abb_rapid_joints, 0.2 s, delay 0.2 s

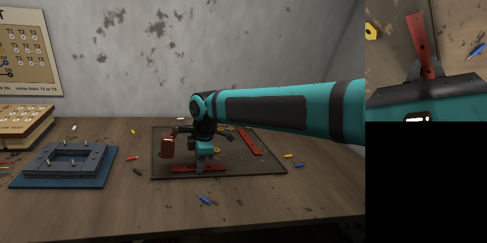R joints -37 4 108 0 68 -66, 551 375 23, 0 0 -100, -97 -24 0, 30. Camera 53 405 465, 87 6 -48, 11 -99 7
MoveAbsJ [-37.5,4.1,107.5,-0.1,68.2,-66.2], vmax, fine, tool0;
g_MoveTo 29.7;

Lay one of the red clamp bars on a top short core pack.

MoveAbsJ [-39.1,3.9,100.4,-0.1,75.5,-64.6], vmax, fine, tool0;
g_MoveTo 0.0;
